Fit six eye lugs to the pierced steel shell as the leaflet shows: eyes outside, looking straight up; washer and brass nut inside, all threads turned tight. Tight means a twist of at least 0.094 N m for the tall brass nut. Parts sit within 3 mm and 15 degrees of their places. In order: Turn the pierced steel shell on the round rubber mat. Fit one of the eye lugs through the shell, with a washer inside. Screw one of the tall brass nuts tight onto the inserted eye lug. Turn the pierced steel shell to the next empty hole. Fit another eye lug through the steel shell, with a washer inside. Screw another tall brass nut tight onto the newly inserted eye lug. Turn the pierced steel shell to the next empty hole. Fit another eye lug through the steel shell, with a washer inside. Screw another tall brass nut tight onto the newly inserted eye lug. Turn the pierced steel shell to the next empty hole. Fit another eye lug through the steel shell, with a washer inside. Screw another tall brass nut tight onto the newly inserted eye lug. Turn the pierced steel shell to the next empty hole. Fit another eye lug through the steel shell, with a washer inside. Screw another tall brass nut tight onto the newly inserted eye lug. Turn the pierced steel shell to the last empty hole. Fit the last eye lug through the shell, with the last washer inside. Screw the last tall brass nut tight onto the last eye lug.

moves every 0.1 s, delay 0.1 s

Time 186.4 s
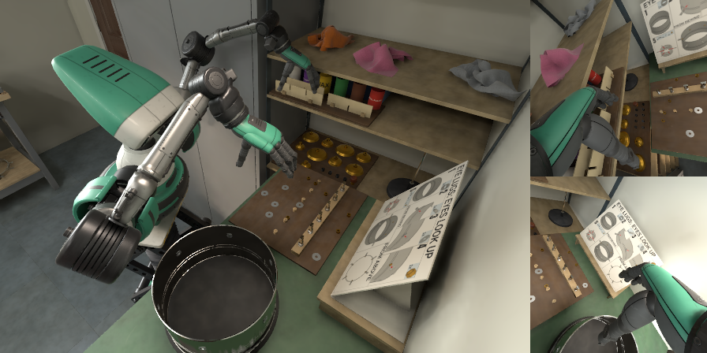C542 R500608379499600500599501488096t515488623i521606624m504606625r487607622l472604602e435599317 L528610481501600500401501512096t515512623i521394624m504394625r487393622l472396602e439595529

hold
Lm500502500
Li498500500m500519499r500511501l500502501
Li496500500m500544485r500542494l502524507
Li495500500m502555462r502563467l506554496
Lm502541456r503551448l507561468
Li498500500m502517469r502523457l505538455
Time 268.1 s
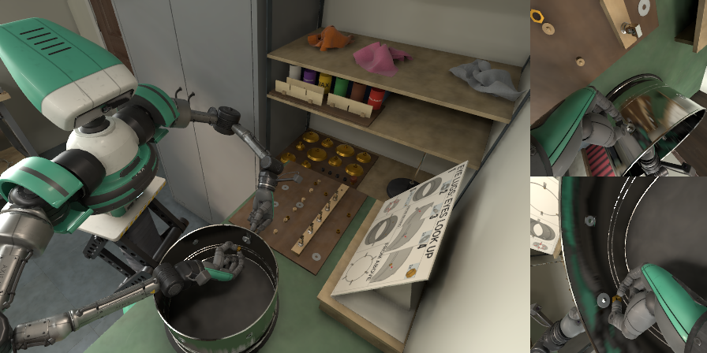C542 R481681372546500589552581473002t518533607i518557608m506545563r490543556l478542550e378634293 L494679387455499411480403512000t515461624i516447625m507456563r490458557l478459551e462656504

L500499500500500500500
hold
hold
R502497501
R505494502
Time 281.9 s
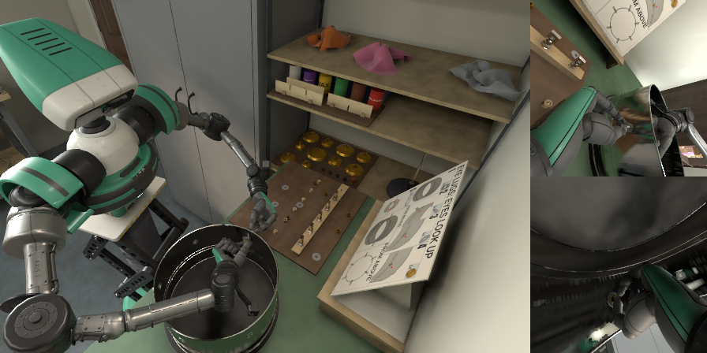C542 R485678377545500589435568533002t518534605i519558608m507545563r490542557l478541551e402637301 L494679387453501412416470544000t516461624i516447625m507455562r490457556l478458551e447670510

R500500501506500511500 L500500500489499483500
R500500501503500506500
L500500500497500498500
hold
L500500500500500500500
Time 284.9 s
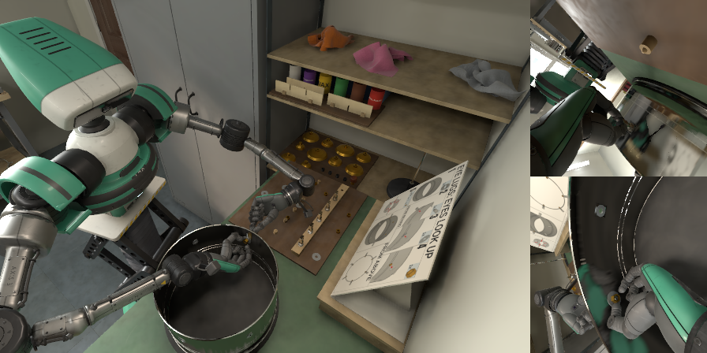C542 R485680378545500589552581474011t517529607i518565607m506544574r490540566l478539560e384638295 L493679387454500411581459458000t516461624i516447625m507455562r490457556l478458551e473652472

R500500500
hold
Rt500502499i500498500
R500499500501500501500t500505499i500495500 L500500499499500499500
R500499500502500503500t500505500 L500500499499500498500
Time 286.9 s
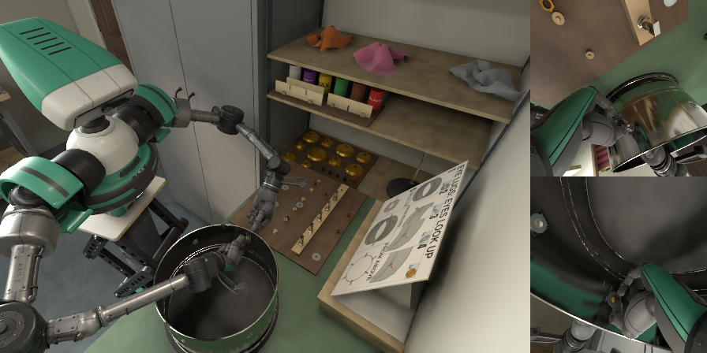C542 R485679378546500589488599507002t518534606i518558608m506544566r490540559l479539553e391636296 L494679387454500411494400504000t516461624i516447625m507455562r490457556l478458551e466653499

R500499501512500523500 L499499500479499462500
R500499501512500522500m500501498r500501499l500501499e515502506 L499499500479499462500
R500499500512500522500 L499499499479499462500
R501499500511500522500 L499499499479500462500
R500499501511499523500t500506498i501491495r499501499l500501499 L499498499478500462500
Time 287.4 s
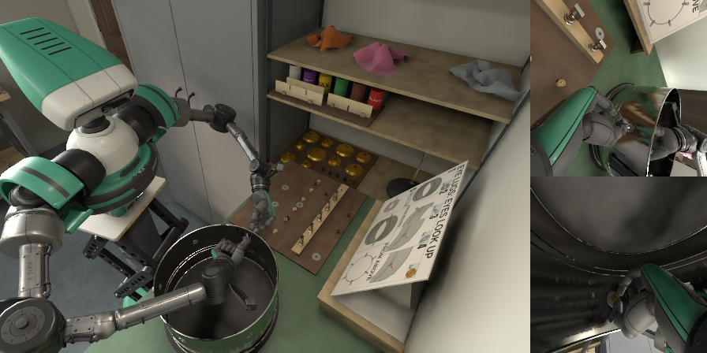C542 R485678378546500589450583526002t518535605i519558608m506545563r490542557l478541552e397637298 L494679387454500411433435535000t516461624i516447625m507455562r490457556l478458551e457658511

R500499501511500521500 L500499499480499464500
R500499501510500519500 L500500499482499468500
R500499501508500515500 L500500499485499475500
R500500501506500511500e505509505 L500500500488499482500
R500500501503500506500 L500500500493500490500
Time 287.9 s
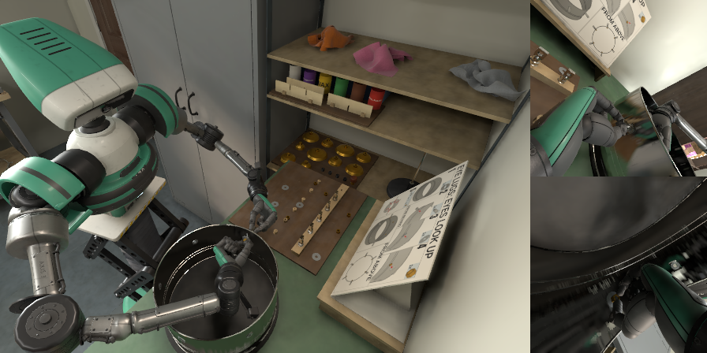C542 R485678378546500589426556538002t518535606i519558609m506545563r490542556l478542551e403641302 L494679387454501411411493546000t515461624i516447625m507455562r490457556l478458551e441678506

hold
hold
hold
Rt500503499i500495497 L500500500500500502500
R500500500499500498500t500501500i500499500 L500500500502500504500
R499501500497500495500t500499500i500501500 L500499500505500509500
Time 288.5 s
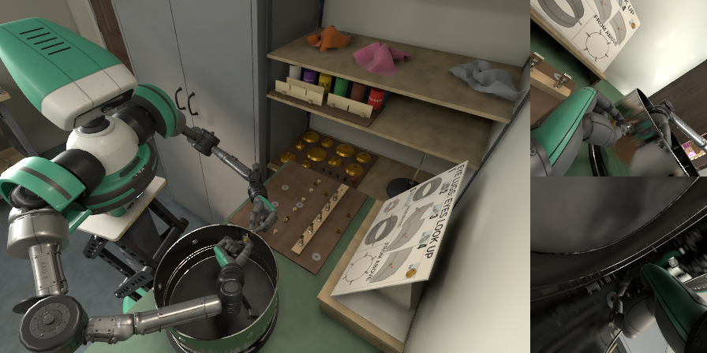C542 R485678378546500589425553539002t518535606i519558608m506545563r490542556l478542551e404642303 L494679387454500411411499546000t515461623i516447625m507455562r490457556l478458551e438683503

R499501500495500491500t500498500i500502500 L499499500508500515500
R500501500492500485500t500497500i500503500 L498500499513501524500
R500500500490500480500t500497500i500504500 L498500499517501532500
R500500500488500477500t500494501i500506500m500499504r500498502l500499501 L499500500521500538500e538446511
R500500499487500475500t500497500i499504499m500498507r500498506l501498505 L499501501523500541500
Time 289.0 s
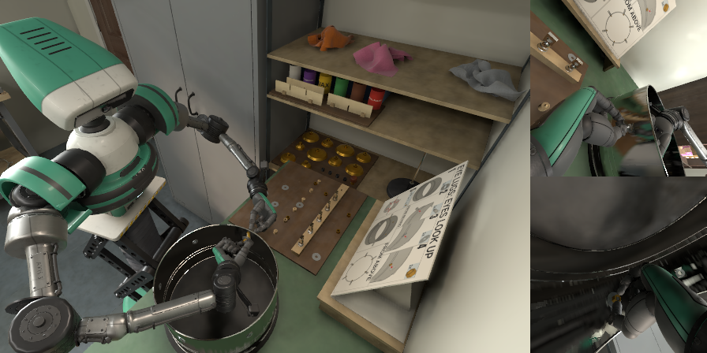C542 R485678378545500589438571532006t518532606i519561609m506545563r490542556l478542551e400641301 L494679387453499411418462543000t515461623i516447625m507455562r490457556l478458551e449668510

R499500499486500474500m500498508l500499504 L500501501525500543500
R499500499485500473500m500500506l501498504 L500500500525500545500
R500500500485500473500t499501500i499500500m500501504r500500502l501498503 L500499500525500545500
R500501501486500473500m500501503r500500502l501499503 L500499501525501545500e523487469
R500501500486500473500m500500502r500500502l500500503 L500499500525501546500t503487496
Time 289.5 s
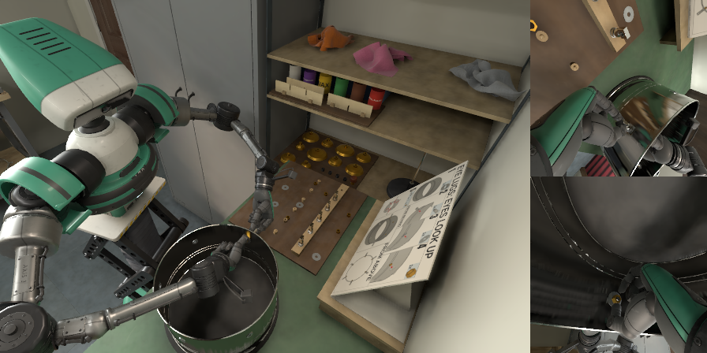C542 R485679378545500589479597511010t518529606i518565608m506543572r490540562l479539556e393638297 L493679387455500411473405514000t515461623i516447625m507455562r490457556l478458551e463653505

R500501499486500473500r500500502 L500498499524501546500
R501501500486500473500r500500502 L500499500524501545500
R501501500486500474500r500500502e492495497 L500499500524501545500
R500501500486501475500 L500498499522500542500
R500500500488501478500 L500499499519500538500
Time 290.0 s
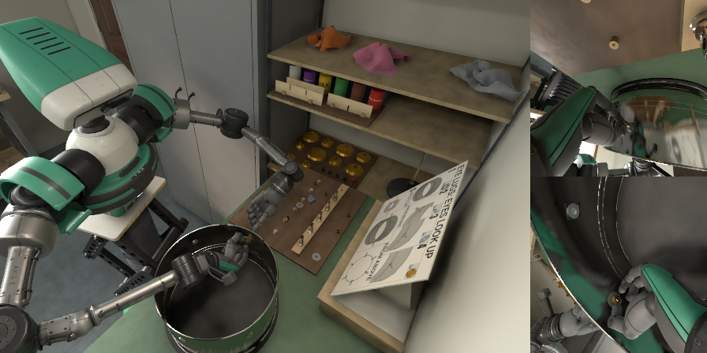C542 R485680378545500589527595486010t517529606i517565608m506543574r490540565l478539559e386637295 L493679387454501411551419473000t515461624i516447625m507455562r490457556l478458551e472650486

R500499501491500483500 L500499500515500530500
R500500500494500488500 L499499500510500521500
R500500500496500493500 L500499500505500511500
L500500500
hold
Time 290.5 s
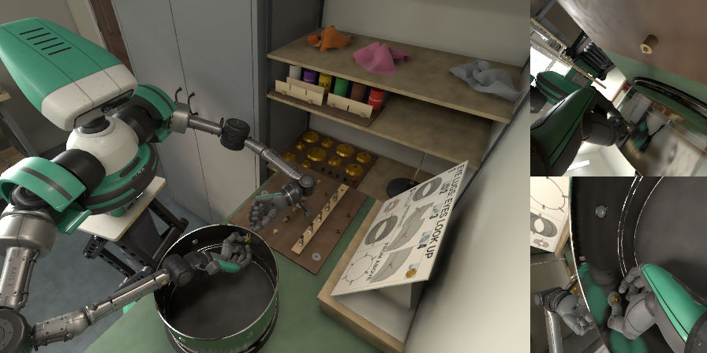C542 R485680378545500589552581474010t517529606i517565608m506543574r490540566l478539559e384639295 L493679387454500411581459458000t515461624i516447625m507455562r490457556l478458551e473651472

hold
hold
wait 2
R501500500
hold
hold
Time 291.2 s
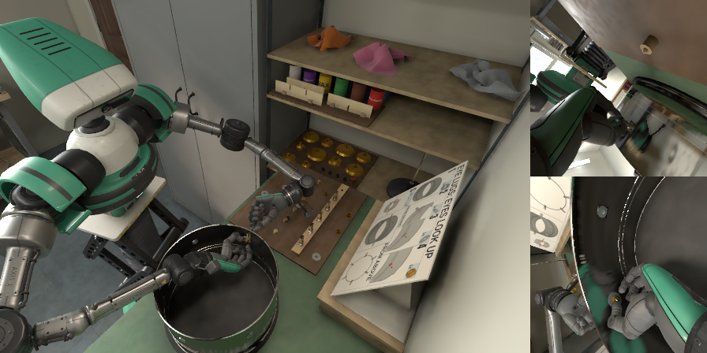C542 R486680378545500589552581473010t517529606i517565608m506543574r490540566l478539559e384639295 L493679387454500411581459458000t515461624i516447625m507455562r490457556l478458551e473651472

hold
R499500500501500502500t500505500i500495500 L500500500499500499500
R499499500502500504500 L500500500499500498500
R500499500503500505500i500495500 L500499500499500498500
R500500500503500504500i500495500 L500499500499500498500
R500500500502500503500t500496500i500495500 L500500500498500497500e501496503
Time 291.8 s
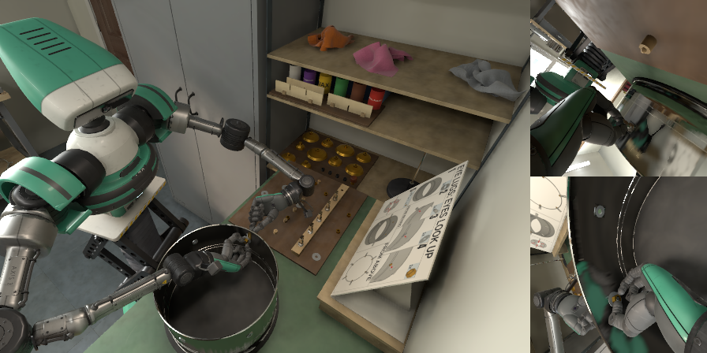C542 R486680378545500589549584475003t517534606i518560608m506543574r490540566l478539559e384638295 L493679387454500411580457458000t515461624i516447625m507455562r490457556l478458551e473651472

R500500500501500503500i501495500 L500500499498500496500
R500499501502500505500t500501500i500499499 L500499500496500492500
R499499501504500508500t501505499i501496497m500500498r500500498l501500498 L500500500493500487500
R499499501506500512500t501506498m500500497r500500497 L499500500488500479500
R499499501508500516500t501506498i501494497m500500497l501501497 L499499500485499472500
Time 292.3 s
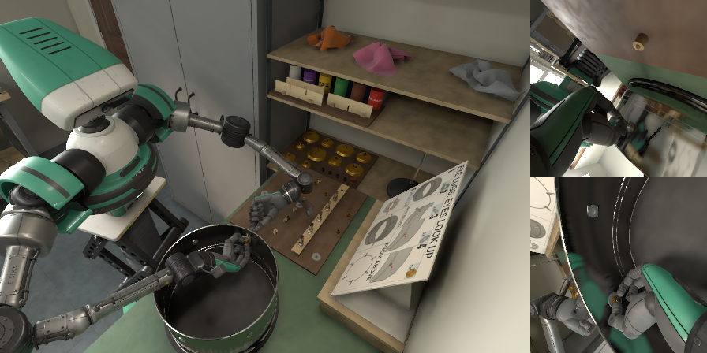C542 R486680378546500589541589479003t517532606i518557608m506543574r490540566l478539559e385636295 L493679387454500411574445461000t516461624i516447625m507455562r490457556l478458551e473650476

R500499501510500519500i501493497m500500497r500500497 L500499500482499466500
R500499501512500522500t500506498i501492496m500500497r500500497l501500498 L500500500480500463500
R500499501512500523500t501507497m500500497l500500498e511499503 L500500500479500462500e490499537
R500499501512500523500i502491495m500500497r500500497l500500498 L500499500479500462500
R500499501512500523500 L500499500479500462500
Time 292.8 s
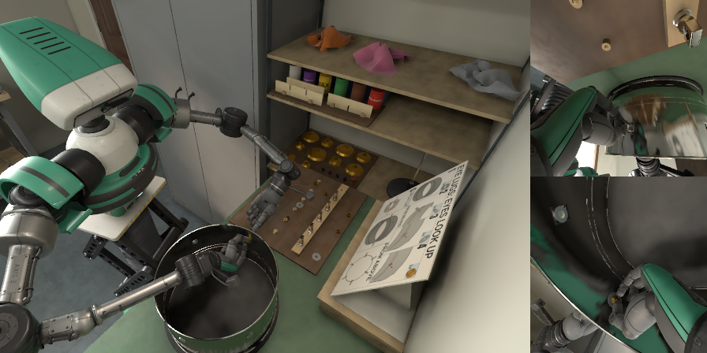C542 R485679378546500589507600496002t518534606i518557609m506544569r490540561l479540555e389636295 L493679387454500411527405486000t516461624i516447625m507455562r490457556l478458551e470650493

R500499501512500523500t500507497m500500497r500501497l500501498 L500499499479499462500
R501499501512499522500 L500499499479499462500
R501499501512500522500 L500499499479499462500
R501499501512500523500m500501498r500501498l500501498 L500499499479499462500e482511520
R501499501512500523500 L500499499479499462500
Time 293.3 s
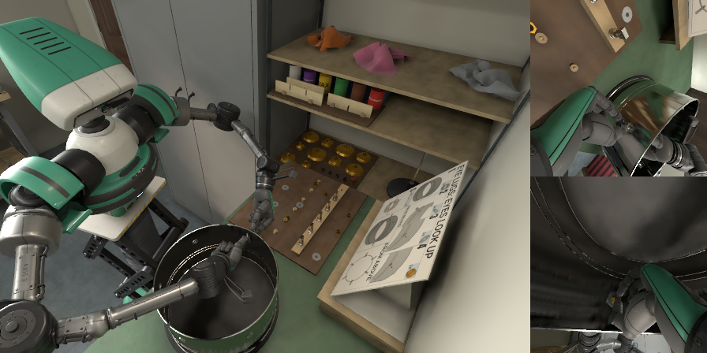C542 R485679378546500589468593517001t518534606i519558609m506544565r490541558l478541553e395638298 L494679387454500411459411522000t516461624i516447625m507455562r490457556l478458551e461654508

R501499501512500523500 L499499499479500462500
R500499501512500523500t500506498r500502499e516504508 L499499499478500462500
R500499502511500521500 L500499499480499465500
R501499502509500518500 L500500499482499469500
R500499502507500515500 L500500500485499475500
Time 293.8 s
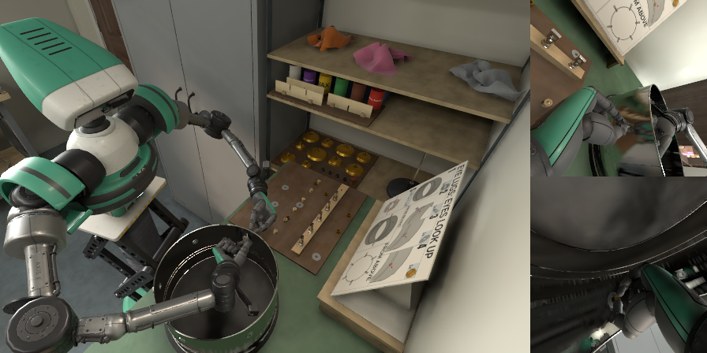C542 R485678378546500589434568534002t518534606i519558609m506545563r490543556l478542551e401640301 L494679387453501412416469544000t516461624i516447625m507455562r490457556l478458551e449668511

R500499502506500511500 L501500500489499483500
R500500502503500506500i501490493 L501500500494499491500
L500500500497500497500
hold
L500499500
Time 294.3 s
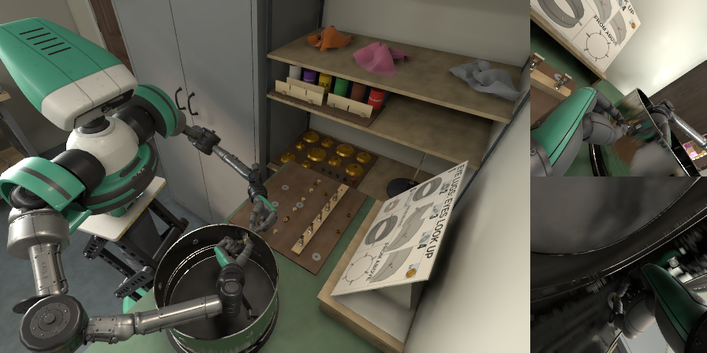C542 R485678378546500589425553539002t518534606i518557609m506545563r490543556l478542551e404642303 L494679387454501411411500546000t516461624i516447625m507455562r490457556l478458551e438682504

Rt500504498i502493495
R500500501t500501500i501497499 L500499500500500502500
R499500501499500498500t500499500i500501500 L500499500502500504500
R499500500497500495500t500498500 L500499500505500509500
R500500500495500491500t500497500i499503500 L499500500508500515500
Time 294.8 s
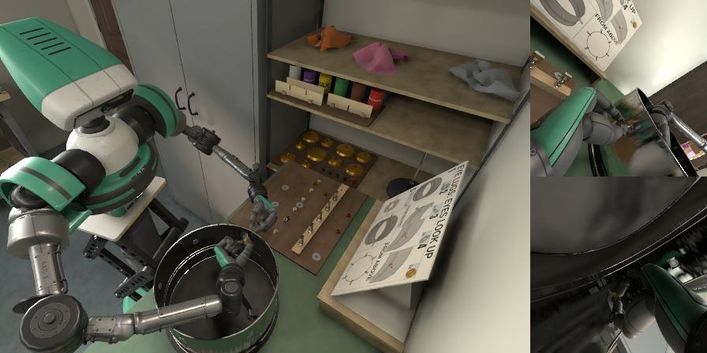C542 R485678378546500589425554539002t518534606i519557609m506545563r490543556l478542551e404642303 L494679387454500411411497546000t516461624i516447625m507455562r490457556l478458551e439681504

R500500500492500485500t500497500i499503500 L499500499513500524500
R500501500489500480500t500495501i499507500m500500502r500499501l500499501 L498500499517501531500
R500501499487500477500t499498500i499505499m500499506r500499502 L499501500521501538500
R499501499487500475500m500498507r500498506l501498505 L499501500523500542500
R499500499486500474500t500501500i500501499m500499507r500499504l501499504 L500501500525500544500e527465492
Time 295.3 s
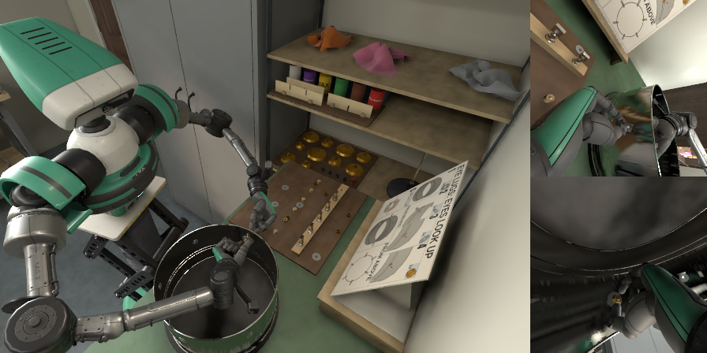C542 R485679378546500589444578529011t518528606i517564609m506544566r490542557l478541551e399640300 L494679387453499412425448540000t515461624i516447625m507455562r490457556l478458551e453662512

R499500499486500473500m500500505r500497504 L500500500526500545500
R500500500486500473500r500499505l500500502 L500499500525501545500
R500501500486500473500m500501502 L499500500525501545500
R501501500485500473500l500500502 L499500500525501545500
R501501500485500473500l500500502 L500499500525501546500
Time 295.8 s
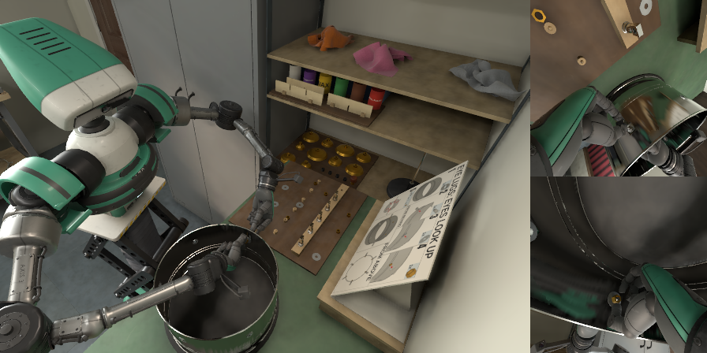C542 R485679378545499589488599507010t518529606i517565608m506543573r490540564l478539557e391638296 L494679387455500411489401506000t516461624i516447625m507455562r490457556l478458551e465650503

R500501500486500473500r500500501 L500498500524501546500e517495457
R500500500486500474500l500500502 L500499500524501545500
R500500500487500476500e494495498 L500498500522501542500
R501500500488500478500l501500501 L500499500519500539500
R500500501491500482500 L500499500515500530500
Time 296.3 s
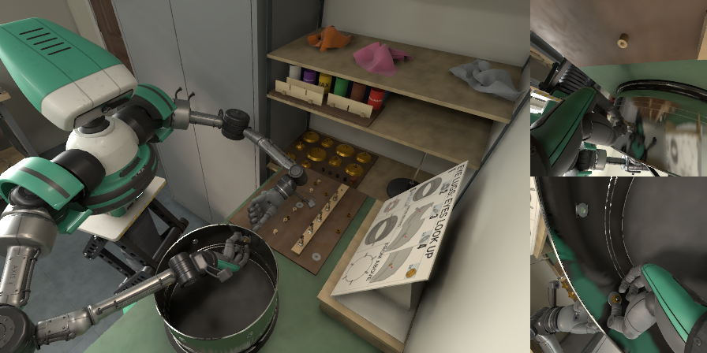C542 R485680378545500589535592482010t518529606i517565608m506544574r490540566l478539559e386636295 L493679387454501411562429467000t515461624i516447625m507455562r490457556l478458551e473648482

R500500500494500487500 L500499500510500521500
R500500500496501493500 L500499500505500511500
hold
hold
hold
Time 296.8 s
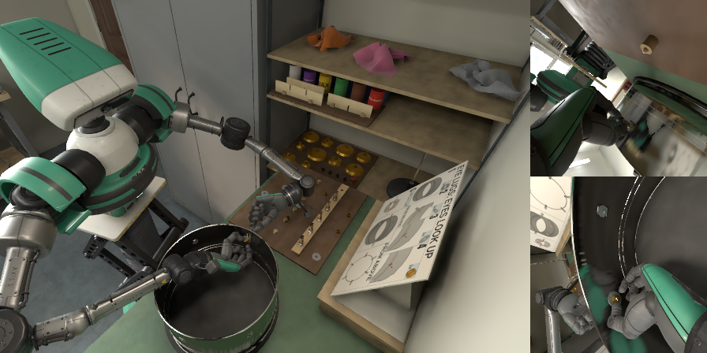C542 R485680378545500589552581473010t518529606i517565608m506544574r490540566l479539560e384639295 L493679387454500411581460458000t516461624i516447625m507455562r490457556l478458551e473650472

Rt500502500i500498500 L500500500499500499500
R500500500501500501500t500505500i501495500 L500500500499500498500
R500500500501500502500 L500500500499500498500
R500499500501500502500i501495500 L500499500498500497500
R500500500501500502500t500498500i500495500 L500499500498500497500
